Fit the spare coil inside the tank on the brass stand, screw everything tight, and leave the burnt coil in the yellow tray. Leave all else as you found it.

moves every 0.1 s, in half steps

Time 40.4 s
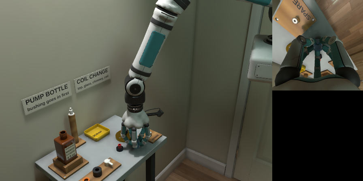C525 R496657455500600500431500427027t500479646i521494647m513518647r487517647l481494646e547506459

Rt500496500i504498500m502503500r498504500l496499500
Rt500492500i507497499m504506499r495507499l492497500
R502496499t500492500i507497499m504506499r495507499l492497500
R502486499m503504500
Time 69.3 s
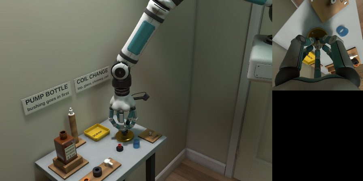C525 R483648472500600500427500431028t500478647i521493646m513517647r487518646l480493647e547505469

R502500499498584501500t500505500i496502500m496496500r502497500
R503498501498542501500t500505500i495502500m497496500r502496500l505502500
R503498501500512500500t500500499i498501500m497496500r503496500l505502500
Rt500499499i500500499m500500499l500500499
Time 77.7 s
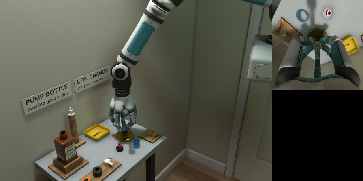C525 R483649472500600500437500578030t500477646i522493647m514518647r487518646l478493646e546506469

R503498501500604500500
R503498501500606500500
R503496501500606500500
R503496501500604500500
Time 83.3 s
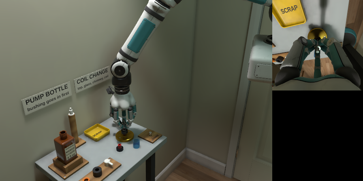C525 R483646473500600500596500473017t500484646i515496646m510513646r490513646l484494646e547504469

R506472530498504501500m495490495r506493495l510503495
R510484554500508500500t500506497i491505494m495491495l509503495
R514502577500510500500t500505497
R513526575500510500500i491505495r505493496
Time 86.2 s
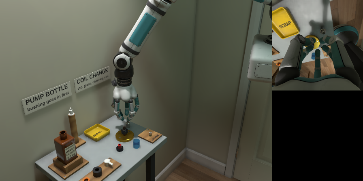C525 R485643481500600500592500460029t500478646i521493647m513518647r487518646l479493647e549501475

R490512430t500500501i499501500m499499500r500499500l501500500
R494526457t500500501i499500500m499499500r500499500l501500500
R501530482t500503499i495501498m497496498r503496498l505501498
R502526495t500502500i498500501m499499501r501499501l501500501
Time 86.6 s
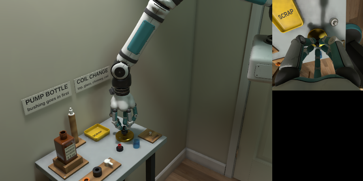C525 R483649472500600500592500460023t500479646i518494645m511515645r489516645l482494645e547505469

R503514501t500505500i497501501m498497501r502498501l503501501
R503504501i498501501m498498501r501499501l502501501
Rt500505500i495502500m497496500r502496500l504502500
Rt500505500i495502500m496495500r503496500l505502500
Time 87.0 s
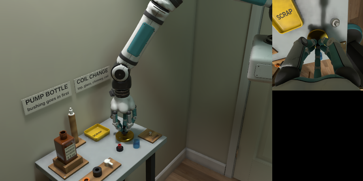C525 R483650472500600500592500460016t500484647i515495647m509512647r490514646l484495647e546507469

Rt500505500i495502500l505502500
Rt500505500i495502500m497495500r503496500l505501500
Rt500505500i494502500m499499499r503496500l505502500
R503492501t500500499i499500500r503496500l501500500
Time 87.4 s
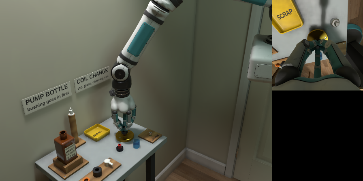C525 R483650472500600500592500460010t500488648i511497648m507511648r492511648l488496648e546507469

R503488501t500503498i494502496m496494496r503496497l505501497
R501482502t500507496i490503493m493489494r505492494l510503494
R499480503500502500500t500508496i489504493r505493494l510503494
R491484504502512504500m494491495
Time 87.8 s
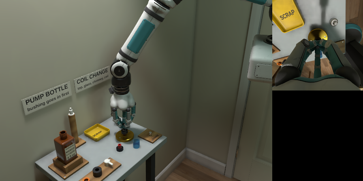C525 R482646473500600500591500459008t500488647i511496647m506509647r493510647l489496647e547504469

R480488504501526508500i491504494
R470492506501532508500
R465496509501534508500
R461498510502534510500
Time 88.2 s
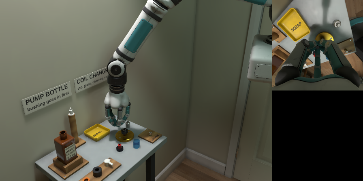C525 R475646474494600502578506438008t500488647i511496647m506509647r493510647l489496647e546506469

R458498509504532509500
R456498510504532509500
R456498510502532510500
R458498509502532510500
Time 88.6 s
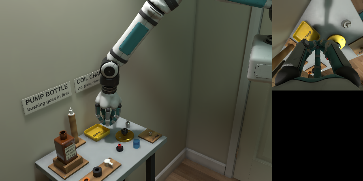C525 R464646476488599506560512421008t500488647i511496647m506509647r493510647l489496647e545511469

R458498509502534510500
R456498510502534510500
R458498509502532510500
R464502507502532510500
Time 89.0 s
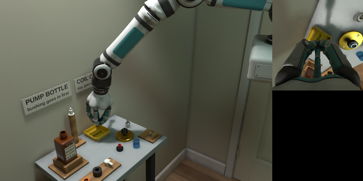C525 R455646478484598512537517409008t500488647i511496647m506509647r493510647l489496647e543517468

R469508505504530509500
R480514504502520506500
R493518503
R499518503
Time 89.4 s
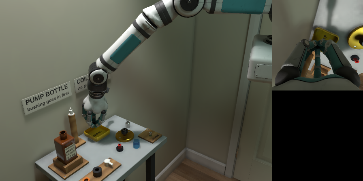C525 R450650479482597515525519405008t500488647i511496647m506509647r493510647l489496647e542524467

R501512502
R502504499501500502500
hold
hold
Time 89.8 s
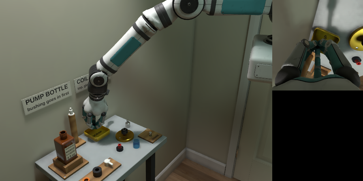C525 R450651479482597515525520405008t500488647i511496647m506509647r493510647l489496647e542526467

hold
R507508501
R512520502
R512524502
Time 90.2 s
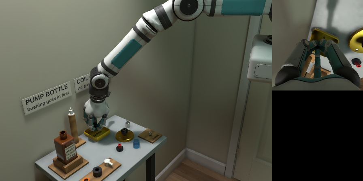C525 R451654479482597515525520405008t500488647i511496647m506509647r493510647l489496647e542527467

R507520501i491503495m495491495l510504494
R504514500
R503510501
hold
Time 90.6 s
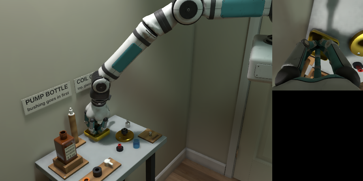C525 R452658479482597515525520405008t500488647i511496647m507509648r493510646l489497647e541530467

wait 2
Rt500505497i493503496m496493496r504495496l507502496
Rt500502499i498501499m499498499r501498499l503501499
Rt500499500i501500500m500501500r499500500l499500500
hold
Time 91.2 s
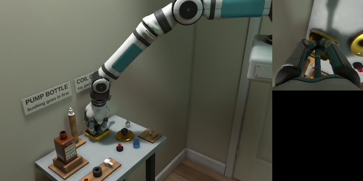C525 R452658479482597515525520405010t500488647i512496648m507510648r492511647l488496647e541531467

Rt500499500m500501500r500501500
Rt500499500i501499500m501501500r500501500l499500500
Rt500497500i503499500m502502500r498503500l497499500
Rt500495499i506498499m505506499r497504499l495498499
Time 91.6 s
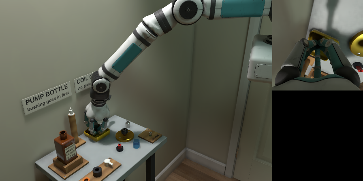C525 R452658479482597515525520405013t500486647i513496647m508511648r491512647l486496647e541531467

Ri504499500m504505499r498503500
R503490501497500499500t500498500i503499500m502503499l498499500
R503482501497500497500
R503474501496500495500m500499500
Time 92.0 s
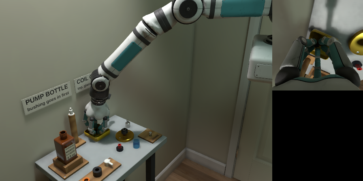C525 R452656479483597514525518405021t500482647i517494647m511515646r489515647l483494647e541529468

R503470501496500495500t500499500i501500500m501500500l499500500
R506462499495514498500t500495500i504499500m502503500r497503500l496499500
R517454499493528499500t500492500i507498500m504506500r495506500l493498500
R540464496491536499500t500490500i510497500m506508500r494509500l490497500
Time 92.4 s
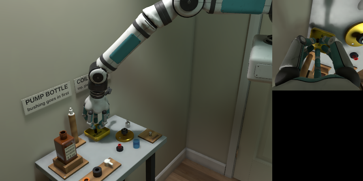C525 R453648479486598512515514402028t500478647i520493647m513517646r487517647l480494647e542523468

R562480493491538499500m505507500r495507500l492497500
R577492491491538499500
R578496490491536499500t500498500
R578498490493536499500
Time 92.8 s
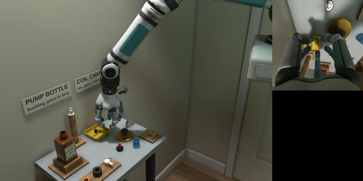C525 R468646477489599509487507401043t500470647i528491647m517524646r483524647l472491647e545509468

R576498489492538497500
R576498489492538497500
R578498490494538496500
R578498490494536496500
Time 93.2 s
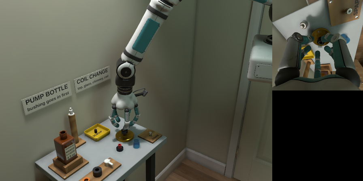C525 R485646474493600506459503409044t500470647i528491647m518524646r482524647l472491647e548500468

R576498489493536499500
R576498489495538498500
R577498491494538496500
R568506490494536496500
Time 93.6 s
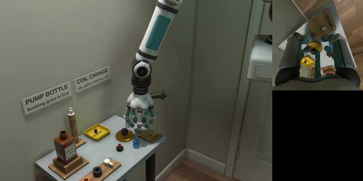C525 R502646471496600503435500424044t500470647i528491647m518524646r482524647l472491647e552493468

R554516494494538496500
R533522497496538495500
R515522500496536495500
R506514499497524497500
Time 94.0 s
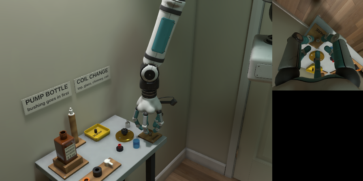C525 R509651470499600500416500446044t500470647i528491647m518524646r482524647l472491647e551495468

hold
hold
R507510501t500501500i498500500r501499500l501501500
R511522500t500505500i495502500m498497500r503496500l505502500
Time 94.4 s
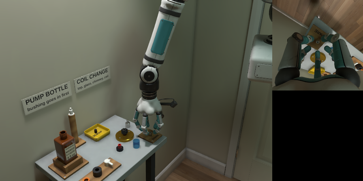C525 R510652470500600500414500449044t500470647i528491647m518524646r482524647l472491647e550496469

R509524501t500508500i492503500m495494500r505493500l508503500
R503518501t500505500i494502500m497496500r503496500l505502500
R503510501500500500500t500505500i494502500m497496500r503495500l506502500
Rt500505500i494502500m497496500r503495500l506502500
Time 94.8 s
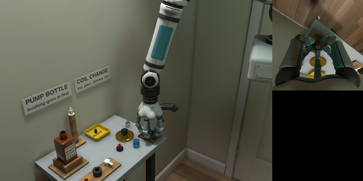C525 R511657470500600500414500449031t500477647i521493647m514520647r486519647l478493647e549499469

Rt500505500i494502500m497496500r503495500
Rt500505500i494502499m497496500r504495499l506502499
Rt500505500i493502499m497496500r504495499l506502499
Rt500505500m497496500r504496500l506502500
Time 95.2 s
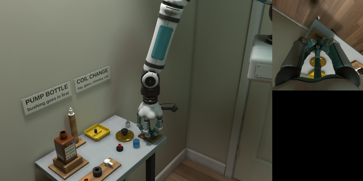C525 R511657470500600500414500449018t500484647i514496647m511515647r490513647l485495647e549499469

Rt500505500i495501500m497496500r503496500l505501500
Rt500506500i495502500m497495500r503496500l505501500
R503496501t500506499i499500499m497495499r500500499l501500499
R503486501t500503499m496495500r500500499
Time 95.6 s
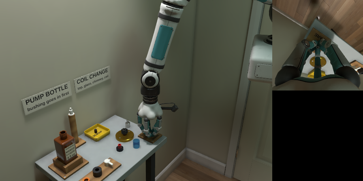C525 R511657470500600500414500449010t500488648i512497648m508511647r492511648l488496648e549499469

R500472500500498500500t500503498i495501497m498497498r503496497l505501497
R488452503500486500500t500506496i490503495m496494495r506491495l510503495
R473440503500470500500t500510495i486504493m493490492r509488493l514504493
R444452507500462500500t500510494i485505492m492489492r509487492l515505492
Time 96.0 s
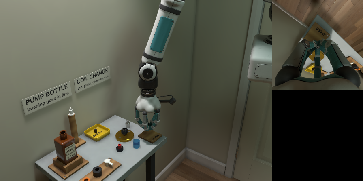C525 R507647470500600500420500440008t500489647i510497647m507510647r493510647l489497647e552493469

R416476508500462500500
R408492509500462500500r508488492l514504492
R414498509500462500500
R438506507500462500500
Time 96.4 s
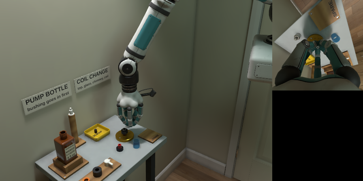C525 R488645472501600500441500419007t500490647i510497647m507510647r493510647l489497647e549500469

R465514504501464502500
R486510502499478503500
hold
R503498501
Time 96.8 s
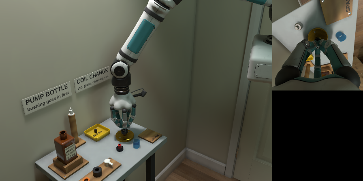C525 R483647472500600500456500410007t500490647i510497647m507510647r493510647l489497647e547504469

R503498501501500502500
hold
R502498499500500500500
R504504500
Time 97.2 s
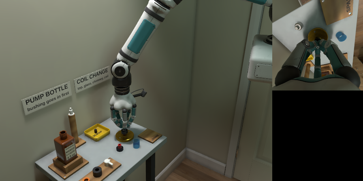C525 R483647472500600500456500410007t500490647i510497647m507510647r493510647l489497647e547504469

R505508502
R505508502
R503506501
R503506501
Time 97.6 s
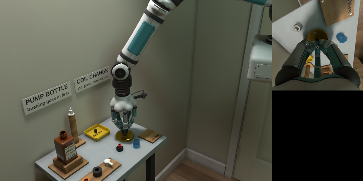C525 R483649473500600500456500410007t500490647i510497647m507510647r493510647l489497647e546506469

R503506501
hold
hold
R503502501t500505498i492503496m496494496r504493496l508502496
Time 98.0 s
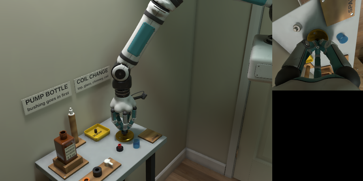C525 R483650473500600500456500410007t500490647i510497647m507510647r493510647l489497647e546506469

Rt500501500i499500500m500499500r500499500l501500500
Rt500499500i501500500m500501500r500501500l499500500
Rm500501500r500501500
Rt500499499i501500499m500501499r500501499l499500499
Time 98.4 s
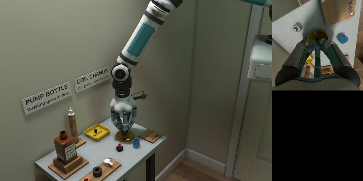C525 R483650473500600500456500410011t500488647i512497648m508511647r492512648l487496648e546507469

Rm501501499r499501499
Rt500496500i504499500m503504500r497503500l496498500
Rt500493500i509497499m506507500r495506499l492497499
R503496501t500491500i512496499r495506500l492497500
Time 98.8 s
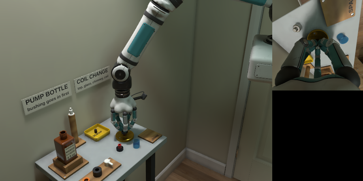C525 R483650473500600500456500410018t500484647i515496647m510515646r490514647l484495647e546507469

R503488501t500494500i507497500m503503500r497504500
R503478501500498500500t500499500i501499500m500499500r500500501l499500500
R504468505500486500500t500498500i501499500m501501500r499501500l498499500
R506464513500472500500t500494500i504499500m503504500r497504500l495498500
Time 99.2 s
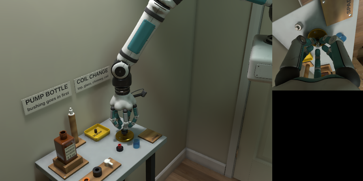C525 R484646473500600500460500408027t500479647i521493646m513517646r487517647l479494647e547504470

R507472541500464500500t500491500i507498500m505507500r495507500l492497500
R511490567500462500500r496506500
R511504576500462500500
R510512570500462500500
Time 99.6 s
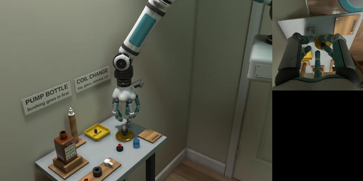C525 R485644485500600500488500401043t500470647i528491646m517523646r483524647l472491647e549502476

R510518548500462500500
R508524523500462500500
R503518507501474502500
hold
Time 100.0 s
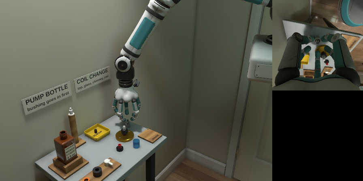C525 R486648492500600500513500401044t500470647i528491646m518524646r483524647l472491647e548505480

hold
R504512500t500501500i499500500m499500500r501499500l501500500
R503526501t500505500i496501500m497497500r503496500l505502500
R503534501
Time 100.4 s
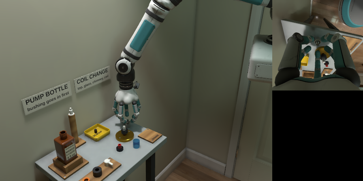C525 R486652492500600500514500401042t500471647i527491646m517524646r483523647l473491647e547508480

R503532501500500500500t500505500i496502500m497496500r503496500l505502500
R503528501t500501499i499501499m499499499r501498499l502501499
R502520499t500505498i494502497m496495497r504494497l506502497
Rt500501500i499500500m500499500r501499500l502500500
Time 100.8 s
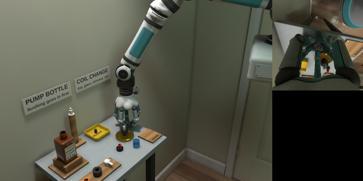C525 R486658492500600500514500401032t500476646i523493645m514520645r486519646l478493646e546513481

R503500501t500503501i498500501m499498501r502497501l503501501
Rt500503501i499500502
Rt500504501i497501501m498497501r502497501l504501501
Rt500505500i496502500m497496500r503496500l505502500
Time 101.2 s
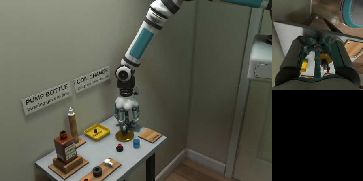C525 R486658492500600500514500401026t500480647i521493647m513518647r488516647l481494647e545513481

Rt500505500i495502500m497496500r503495500l506502500
Rt500506500i495502500m497496500r504495500l506502500
Rt500501499i495501500m498498500r501499499l501500499
R503496501t500503498i497501498m498497498r503496497l504501497
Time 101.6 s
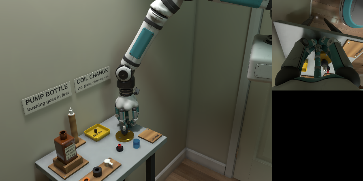C525 R486658492500600500514500401019t500484648i517495648m511515648r490514648l484495648e545513481

R502486499t500506496i493502495m495493495r505491494l509503494
R502472499500498500500t500509495i489504493m493490493r508488493l513504493
R501450497500484500500t500508496i492503495m495493495r506491495l510503495
R501436491500468500500i492503496m495493496
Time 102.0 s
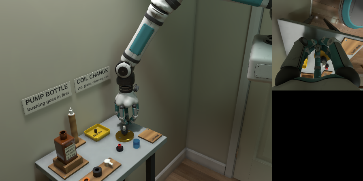C525 R486653491500600500519500402017t500484647i516495646m510514646r491513647l485495647e547508480

R497432467500462500500t500507497
R495442443500462500500
R491464430500462500500
R491488428500462500500
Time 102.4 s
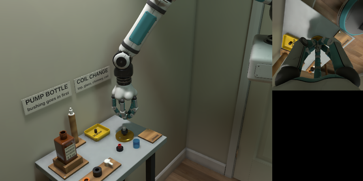C525 R484641480500600500546500411017t500484647i516495646m511514646r491513647l485495647e549499473

R495508448500462500500
R499516472500460500500
R500510489497446499500
R501500497498432501500
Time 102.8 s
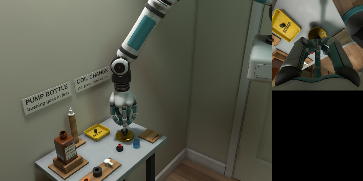C525 R483643472500600500574500432017t500484647i516495646m511514646r491513647l485495647e548502469

R503498501500428500500t500508496i491504495m494492495r506490494l511503495
R503498501500432500500t500509495i490504494m493491494r506488493l512503494
R503498501500458500500t500510495i488505494m492490494r507487493l513504494
R503498501500486500500l513504493
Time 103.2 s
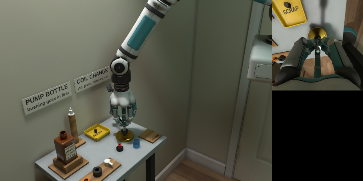C525 R483644472500600500596500472017t500484647i516495646m510514646r491513647l485495647e548502469

Ri489504494m493490494
Rr508488492
hold
R503508503
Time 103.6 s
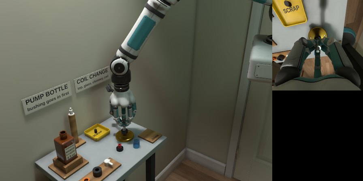C525 R483644472501600500596500473017t500484647i516495646m510514646r491513647l485495647e548502469

R502520504
R501520502
R503512501
R503508501499500503500
